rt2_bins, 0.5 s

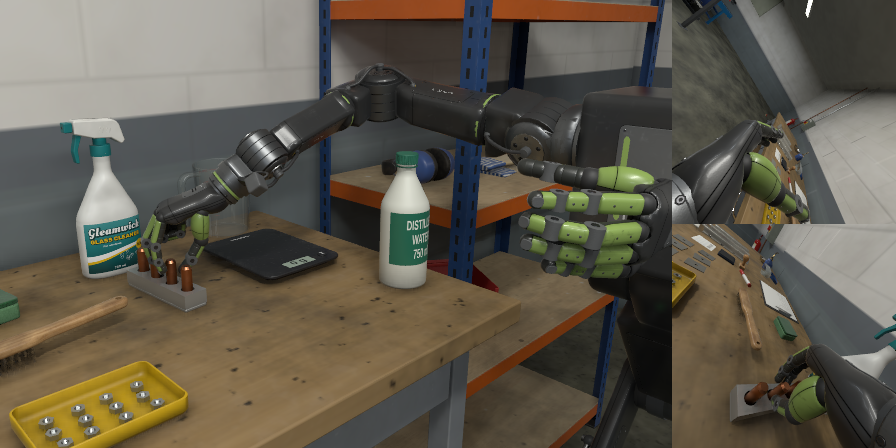R 499 -581 58, 21 -12 -97, 86 -45 24, 18, tips 15 30 124, 24 61 125, 7 63 125, -10 43 56, -22 41 51. L 475 4 288, 56 -82 15, -83 -55 5, 96, tips 15 12 123, 21 -106 124, 4 -106 125, -13 -107 122, -28 -104 102. Camera 941 250 414, -66 -69 -30, -72 69 0

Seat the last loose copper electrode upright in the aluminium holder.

0 128 128 135 128 128 128 186 128 126 128 128 132 128 128 131 128 128 127 132 128 127 132 128 128 128 128 128 128 0 128 128 128 128 128 128 128 128 128 128 128 128 128 128 128
